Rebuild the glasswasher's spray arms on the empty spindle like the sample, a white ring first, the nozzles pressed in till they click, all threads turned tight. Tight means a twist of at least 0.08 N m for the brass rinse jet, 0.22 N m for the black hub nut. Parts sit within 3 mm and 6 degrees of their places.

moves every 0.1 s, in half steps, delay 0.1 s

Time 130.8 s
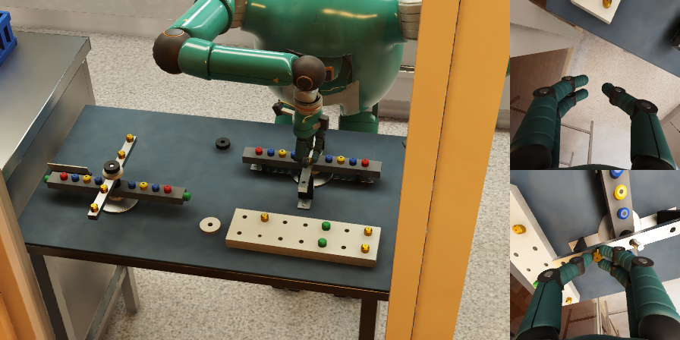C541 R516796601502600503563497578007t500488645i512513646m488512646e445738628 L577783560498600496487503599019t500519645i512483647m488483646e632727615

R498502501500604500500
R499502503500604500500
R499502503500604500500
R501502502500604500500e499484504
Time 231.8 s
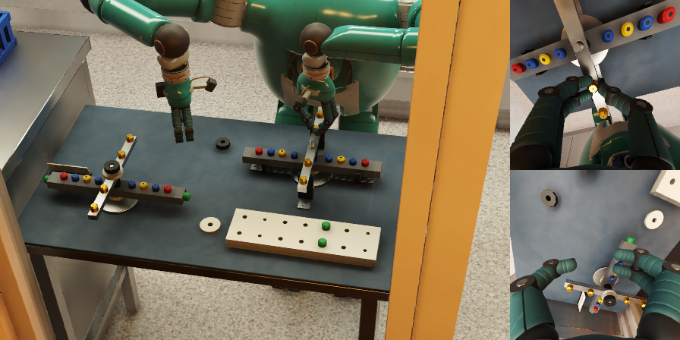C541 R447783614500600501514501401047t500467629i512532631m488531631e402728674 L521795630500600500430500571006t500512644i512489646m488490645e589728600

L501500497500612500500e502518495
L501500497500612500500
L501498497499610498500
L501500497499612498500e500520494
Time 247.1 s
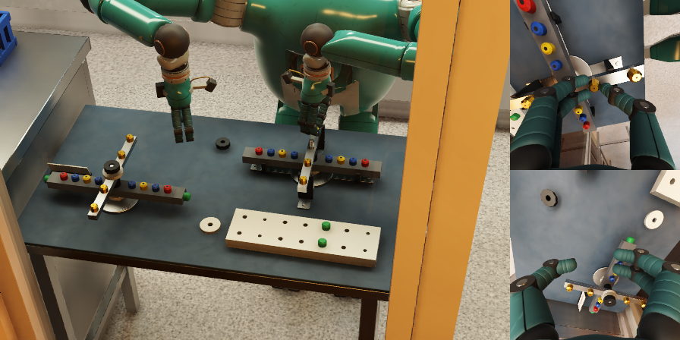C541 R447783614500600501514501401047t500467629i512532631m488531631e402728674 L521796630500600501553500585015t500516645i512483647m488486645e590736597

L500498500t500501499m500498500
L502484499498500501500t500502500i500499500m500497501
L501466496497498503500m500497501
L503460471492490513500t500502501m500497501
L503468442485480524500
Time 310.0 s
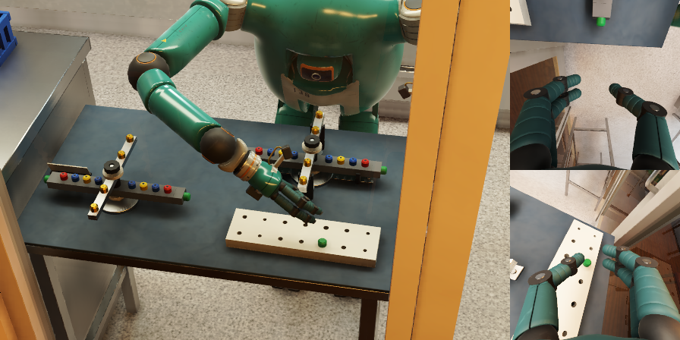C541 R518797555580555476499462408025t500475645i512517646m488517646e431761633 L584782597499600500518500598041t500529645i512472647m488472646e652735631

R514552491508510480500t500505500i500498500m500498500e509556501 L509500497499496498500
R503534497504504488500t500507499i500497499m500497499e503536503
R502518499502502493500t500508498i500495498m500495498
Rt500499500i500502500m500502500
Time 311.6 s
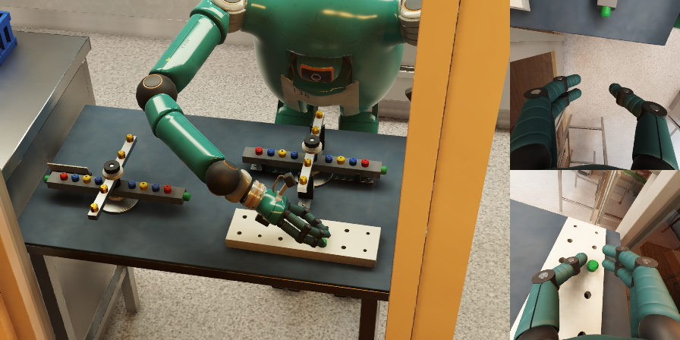C541 R520809555585547475490468406021t500480646i512518647m488518646e432772634 L586782597500600500516500599041t500529645i512472647m488472646e652735631

R500516500m500496501
R500512500t500506500i500494500m500495500
Rt500501499i500499499m500498499
Rt500504498i500497499m500496498
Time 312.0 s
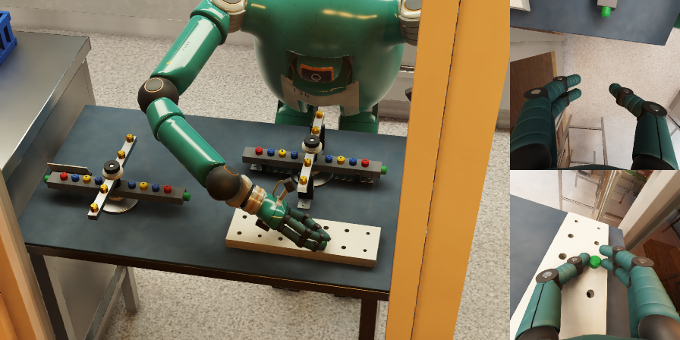C541 R520811555585547475490467406012t500485646i512513647m488516647e433774634 L586782597500600500516500599041t500529645i512472647m488472646e652735631

Rt500508496i500495497m500492496
Rt500509496i500494497m500491496
Ri500495498m500491497
Rt500504499i500499500m500492498
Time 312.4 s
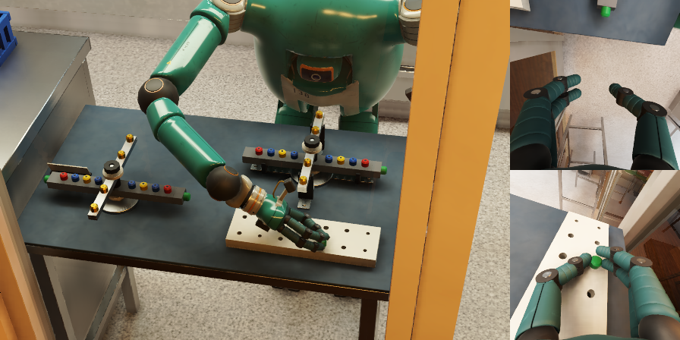C541 R520811555585547475490467406008t500487644i512508644m488516646e433774634 L586782597500600500516500599041t500529645i512472647m488472646e652735631

R500498500t500501500i500503501m500494498
R500486500
R500474500i500503501m500494498
R498464501495496504500t500503499i500501501
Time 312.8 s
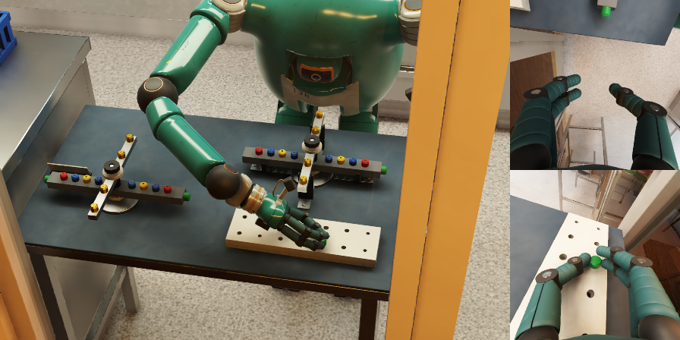C541 R520808555585547475490467406010t500486645i512510645m488516646e432773634 L586782597500600500516500599041t500529645i512472647m488472646e652735631

R496466506490492508500
R485470522475484513500
R470476542461474520500e457472524
R461482552454466527500
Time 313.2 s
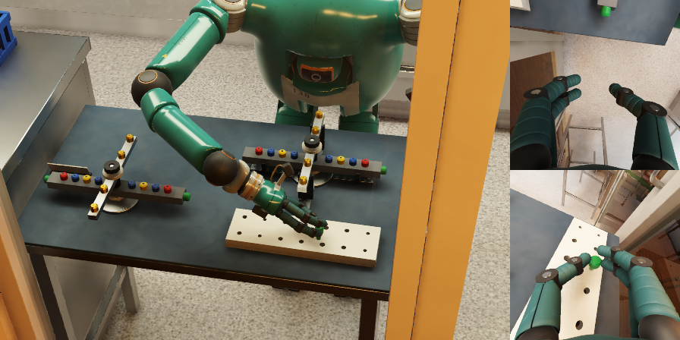C541 R516802559583551476505451413010t500486645i512511645m488516646e427767636 L586782597500600500516500599041t500529645i512472647m488472646e652735631

R460486554452464527500
R461492556452462527500
R461494556454460527500
R459496557454458527500
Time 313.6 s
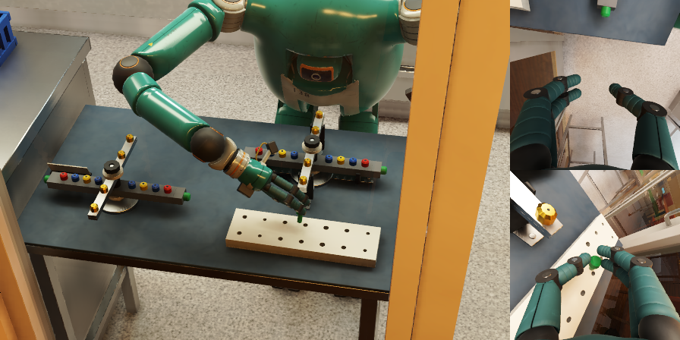C541 R507800571578559478538429441010t500486645i512511645m488516646e417764644 L586782597500600500516500599041t500529645i512472647m488472646e652735631

R459496557454458525500e460484542
R461496556456458524500
R461498556458456525500
R461498556458454525500
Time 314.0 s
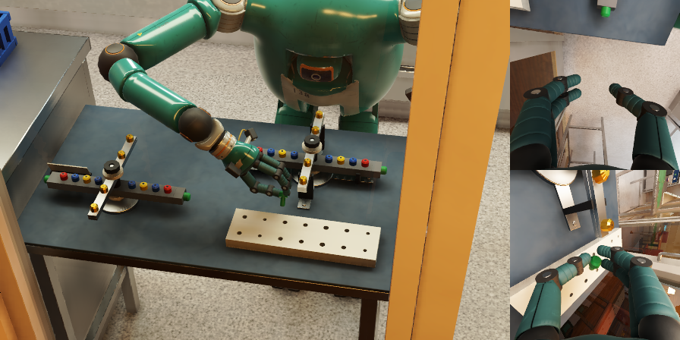C541 R499799582574565481561424477010t500486645i512511645m488516646e410761651 L586782597500600500516500599041t500529645i512472647m488472646e652735631

R459498557457454524500
R459498557459452523500
R460500554461452522500
R461500556461450522500e477480544
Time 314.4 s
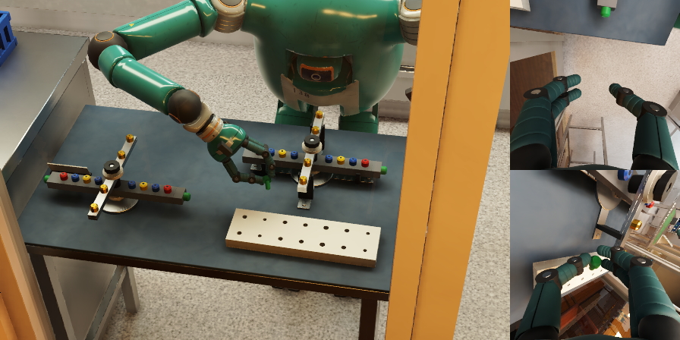C541 R489799595567572484573438529010t500486645i512511645m488516646e402759663 L586782597500600500516500599041t500529645i512472647m488472646e652735631

R461502556463448522500e475476549
R459502557463448522500
R459506557465448521500
R460504554465446521500
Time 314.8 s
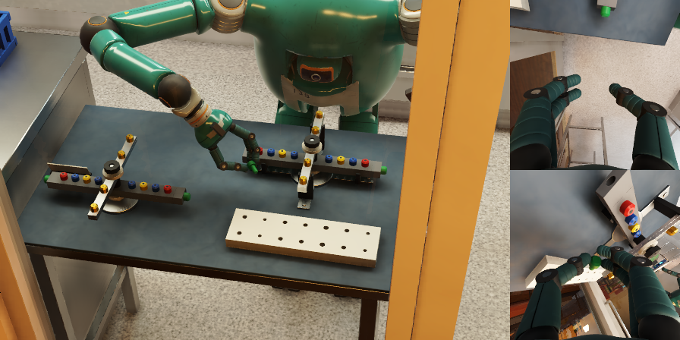C541 R480800608561578487562463569010t500486645i512511645m488516646e397754674 L586782597500600500516500599041t500529645i512472647m488472646e652736631

R461508556467444520500
R460510554467444520500
R462514554469444520500
R462522554471444519500
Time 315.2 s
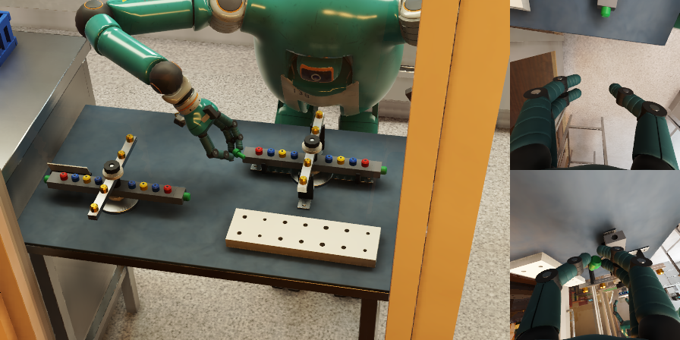C541 R471802619554584490531491595010t500486645i512511645m488516646e394750685 L586782597500600500516500599041t500529645i512472647m488472646e652735631

R466528548472444516500
R475532537476452515500
R483532523481462511500
R491524512490474508500
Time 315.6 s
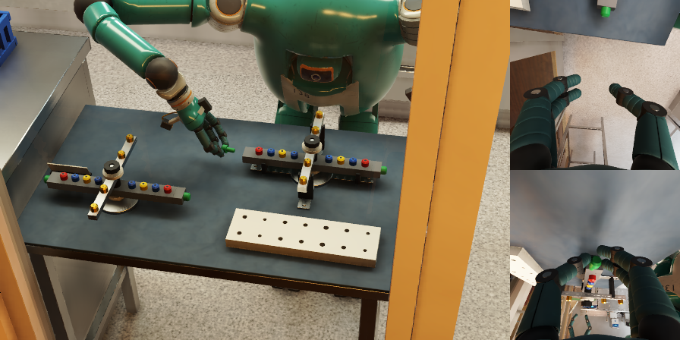C541 R465809628548587492497510599010t500486645i512511645m488516646e393747692 L586782597500600500516500599041t500529645i512472647m488472646e652735631

R497514503495486504500
hold
R500502500498498501500
hold
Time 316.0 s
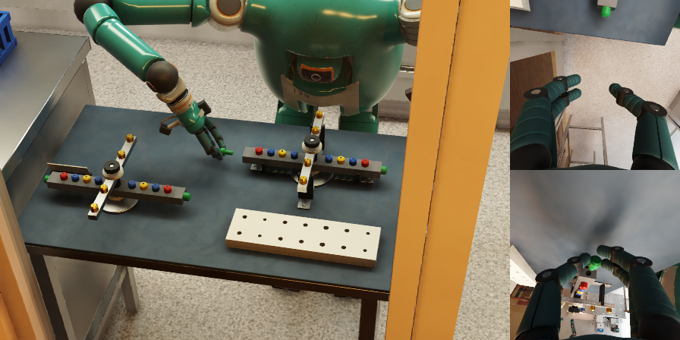C541 R465811628547588493490513599010t500486645i512511645m488516646e393747692 L586782597500600500516500599041t500529645i512472647m488472646e652735631

hold
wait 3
R514502497
R527502493e503510473
R529502492501502502500
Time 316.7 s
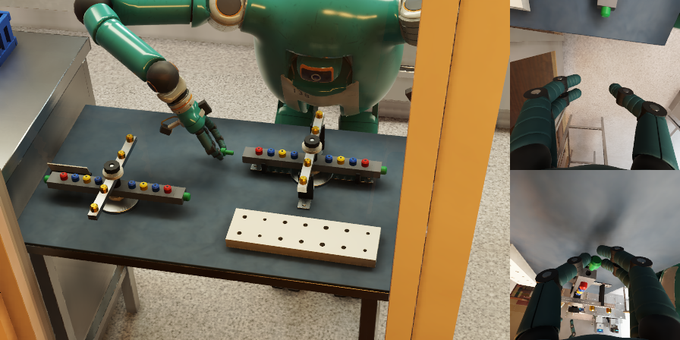C541 R467811628547588493490513599010t500486645i512511645m488516646e394749689 L586782597500600500516500599041t500529645i512472647m488472646e652735631

R523500494
R516502498
R512500498
R511500496
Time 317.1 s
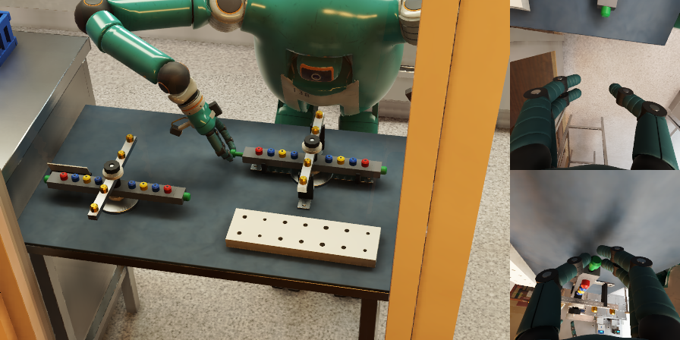C541 R471811627546588493490513599010t500486645i512511645m488516646e394751686 L586782597500600500516500599041t500529645i512472647m488472646e652735631

R513500495
hold
Rt500504499i500499500m500494498
Rt500505498i500498499m500493498
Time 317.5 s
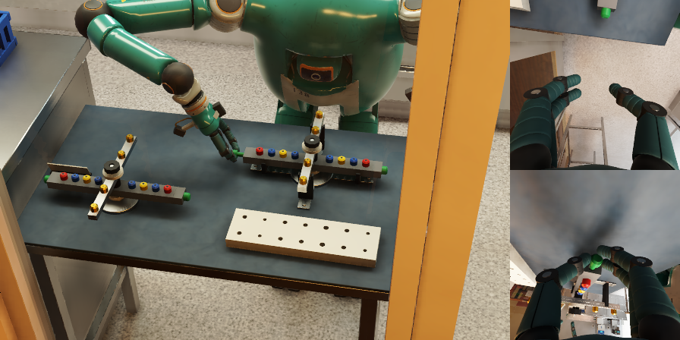C541 R473811626546589493490513599010t500486645i512510645m488516646e394752684 L586782597500600500516500599041t500529645i512472647m488472646e652735631

Rm500492498
Rt500506498i500497499m500491497
Rt500507498i500497499m500490497
R504500499t500507497m500489496
R506500500t500508497i500498499
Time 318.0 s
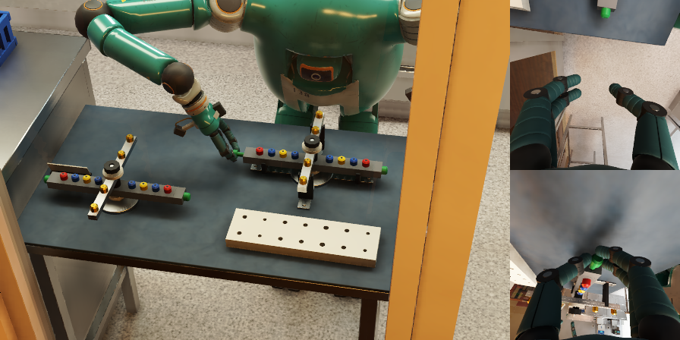C541 R473811626546589493490513599007t500487645i512508644m488516647e394752684 L586782597500600500516500599041t500529645i512472647m488472646e652735631

R508500499m500488496
R510500499
R511500496
hold
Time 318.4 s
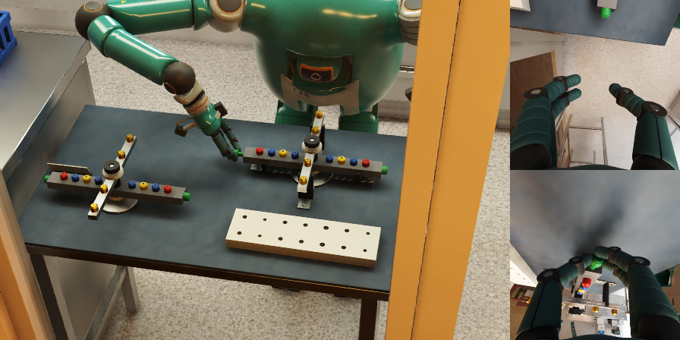C541 R474811626546589493490513599006t500488644i512506644m488516647e395752683 L586782597500600500516500599041t500529645i512472647m488472646e652735631

hold
R501500502
R496500501t500504499m500490497
R496500501t500501499m500497499
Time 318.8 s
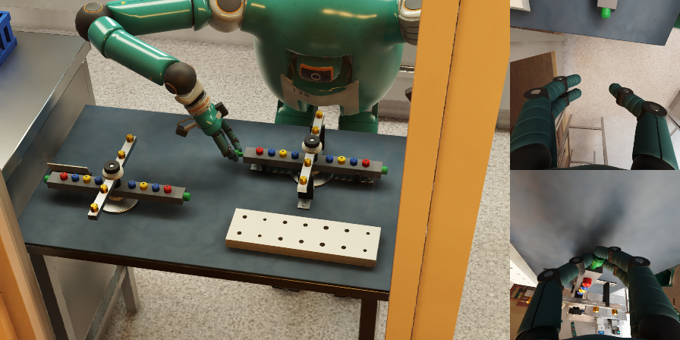C541 R474811626546589493490513599006t500489644i512506644m488516647e394752683 L586782597500600500516500599041t500529645i512472647m488472646e652735631

Rt500499500i500501500m500501500
Rt500498500i500503500m500502500
Rt500498500i500504501m500504500
Rt500496500i500505501m500504500
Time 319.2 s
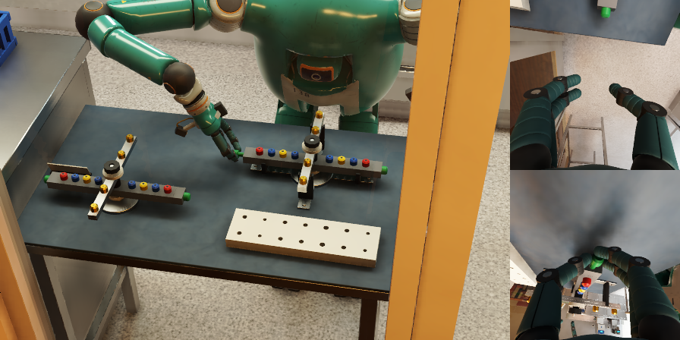C541 R474811626546588493490513599010t500486645i512508644m488518647e394752684 L586782597500600500516500599041t500529645i512472647m488472646e652735631

Rt500493500i500509501m500505499
Ri500509502m500501500
Rt500495501i500508502
Rm500499500
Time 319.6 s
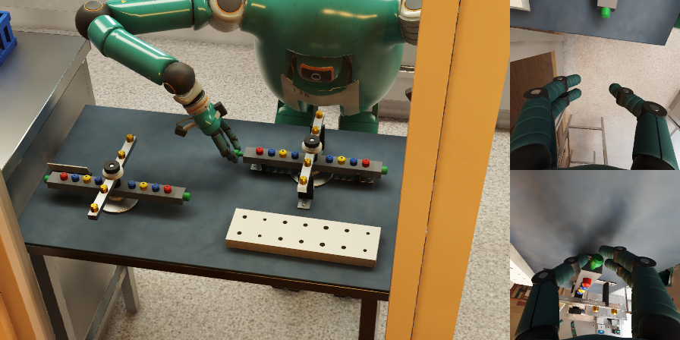C541 R474811626546588493490513599021t500480645i512515645m488522647e394752684 L586782597500600500516500599041t500529645i512472647m488472646e652735631

Ri500503501
hold
hold
R501500504i500501500
R499500509
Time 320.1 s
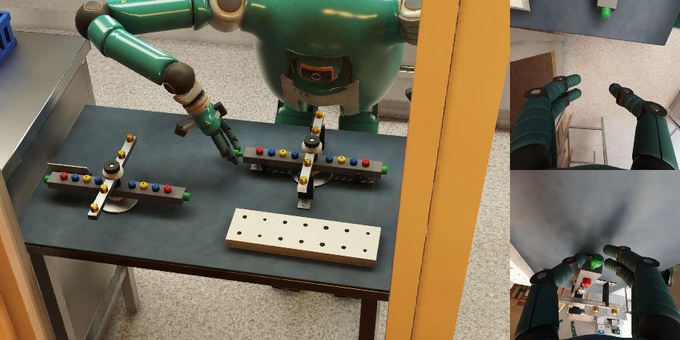C541 R474811626546588493490513599025t500478646i512520647m488521647e394752684 L586782597500600500516500599041t500529645i512472647m488472646e652735631

R489500510
R477500508
R470500506
R469500509
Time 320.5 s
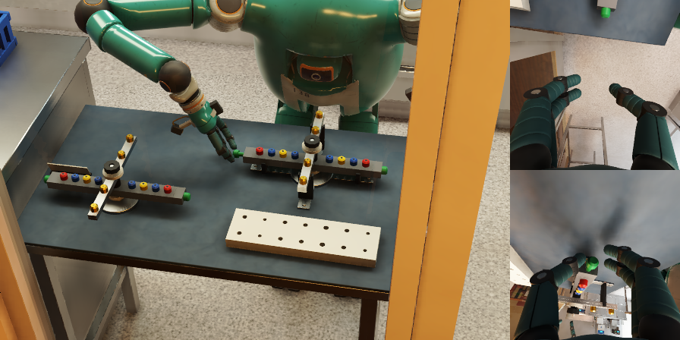C541 R470811628546588493490513599026t500478646i512521647m488521647e394749688 L586782597500600500516500599041t500529645i512472647m488472646e652735631

R479500514
R494500519
R508500523
R514500523
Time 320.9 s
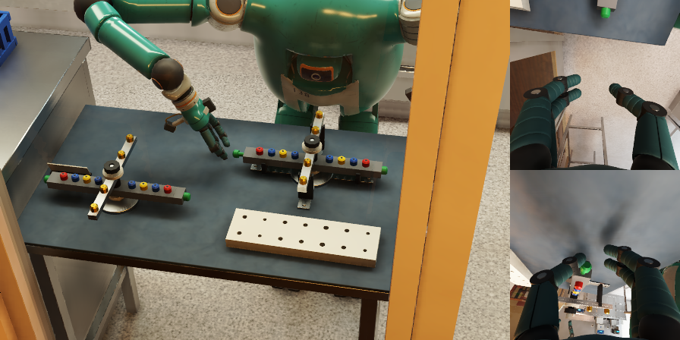C541 R468811632546588493490513599026t500478646i512521647m488521647e393746693 L586782597500600500516500599041t500529645i512472647m488472646e652735631

R518500515
R518500502
R517498494
R516498492
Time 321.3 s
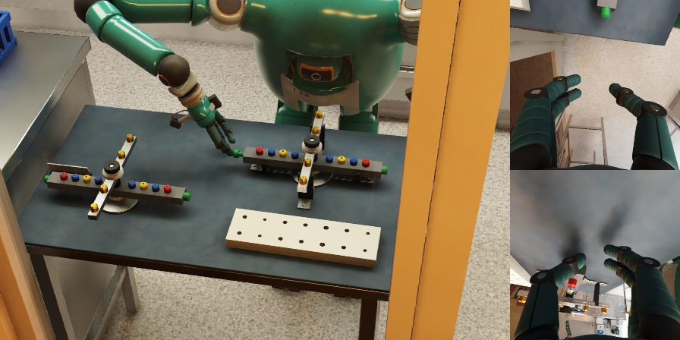C541 R471811633546589493491513599024t500480645i512521647m488521647e393747691 L586782597500600500516500599041t500529645i512472647m488472646e652735631

R520496491
R525496491t500495501
R527498493
R532500493t500490503
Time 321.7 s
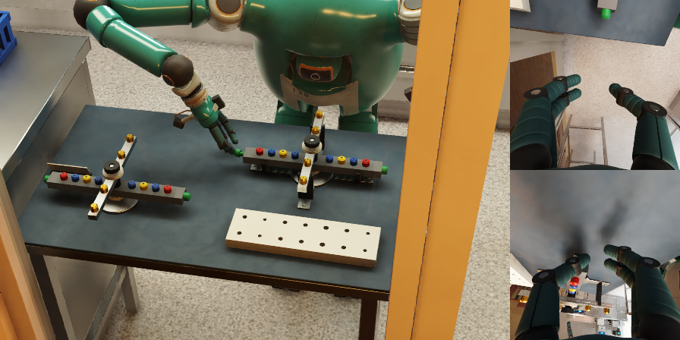C541 R473810632545589493492512599017t500486642i512521647m488521647e394749689 L585782597500600500517500599041t500529645i512472647m488472646e652735631

R536500494t500487505
R536500494t500483506 L504502499
R534502494t500479508
Rt500476508
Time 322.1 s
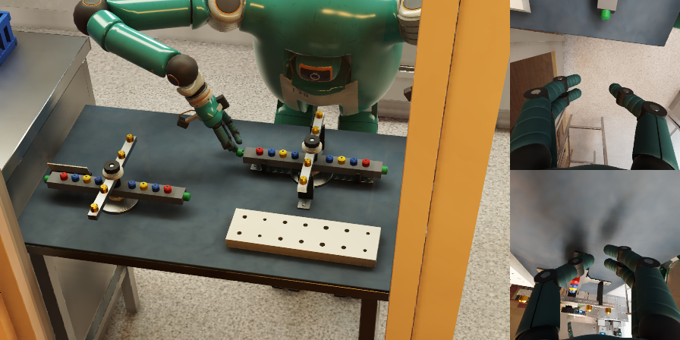C541 R475810632545589492492512599015t500489641i512521647m488521647e394751686 L585782597500600500517500599041t500529645i512472647m488472646e652735631

Rt500475508
Rt500473507
Rt500472507
R521500495t500471506
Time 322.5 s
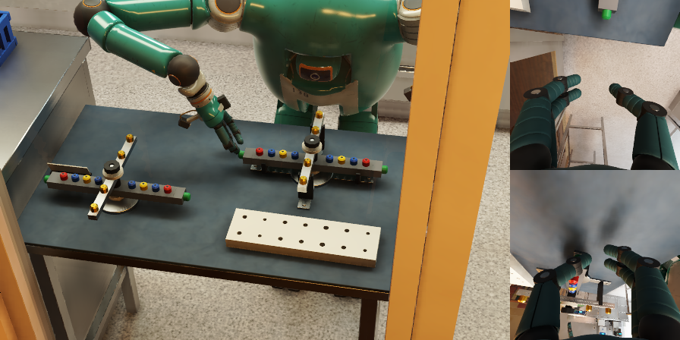C541 R475810632545589493492512599018t500486643i512521647m488521647e394751686 L585782597500600500517500599041t500529645i512472647m488472646e652735631

R506500498t500469506
R492498501t500467504i500503500m500503500
R484488502t500460500i500511500m500511500
R483470500t500465497i500512500m500511500
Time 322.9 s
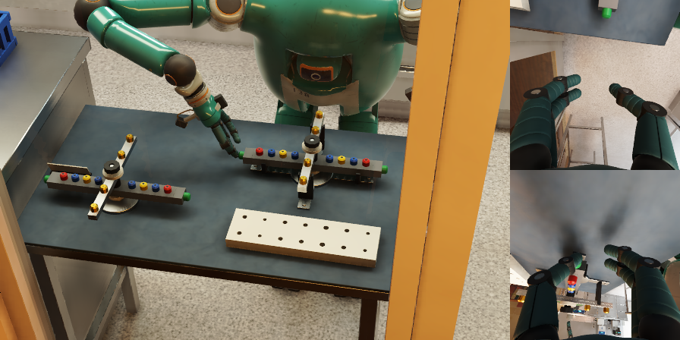C541 R473809632546588493491513599049t500458648i512524647m488524647e394748690 L586782597500600500516500599041t500529645i512472647m488472646e652735631

R486446503t500495498m500509500
R489422504t500516500
R487408507t500522500
R483410512
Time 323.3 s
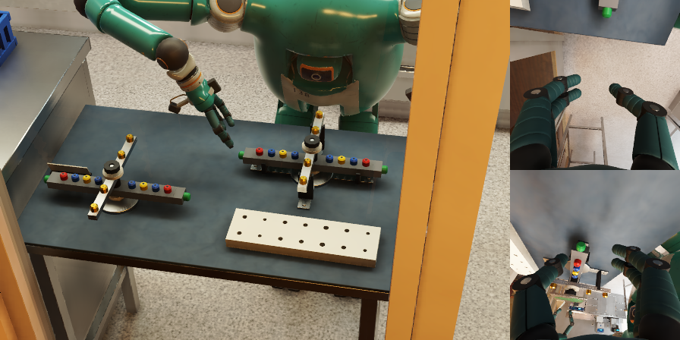C541 R470794633546589493491513599057t500458646i512533647m488533647e394741695 L586782597500600500516500599041t500529645i512472647m488472646e652735631

R471434521t500508499
R463462528t500503500
R459488529
R464502525
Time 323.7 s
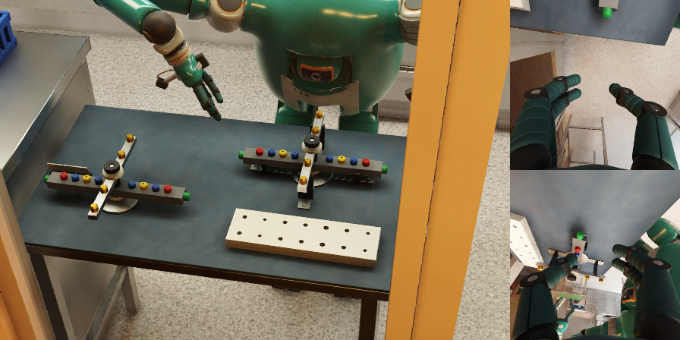C541 R462785639546588493491513599050t500466645i512533647m488533647e397730707 L586782597500600500516500599041t500529645i512472647m488472646e652735631

R479504514
R493504505
hold
hold
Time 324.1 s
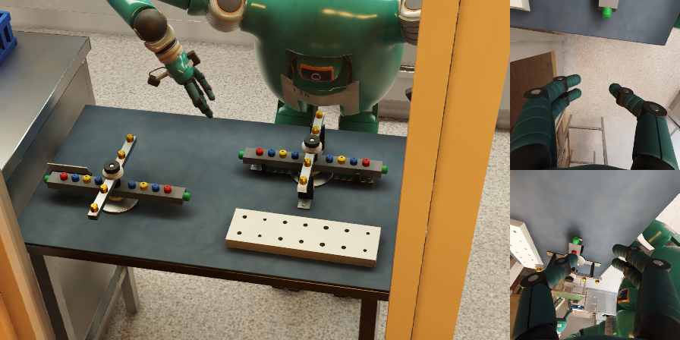C541 R460785640546588493490513599050t500466646i512533647m488533647e398727711 L586782597500600500516500599041t500529645i512472647m488472646e652735631

hold
hold
hold
hold
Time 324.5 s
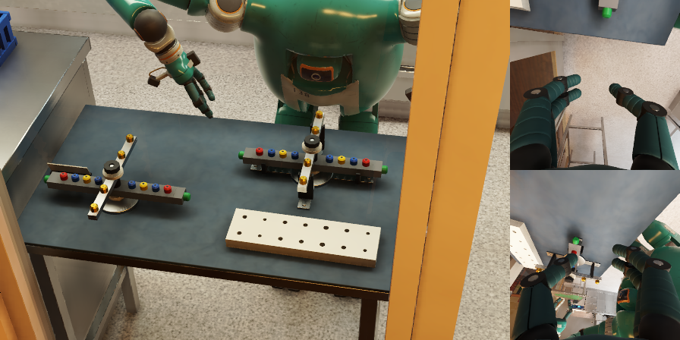C541 R460785640546588493490513599050t500466646i512533647m488533647e398727711 L586782597500600500516500599041t500529645i512472647m488472646e652735631

hold
hold
hold
hold
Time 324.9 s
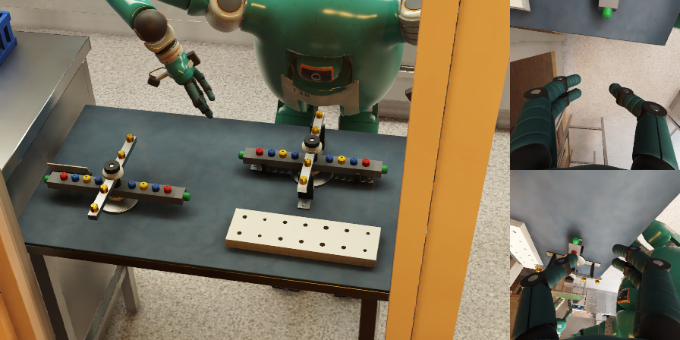C541 R460785640546588493490513599050t500466646i512533647m488533647e398727711 L586782597500600500516500599041t500529645i512472647m488472646e652735631

done
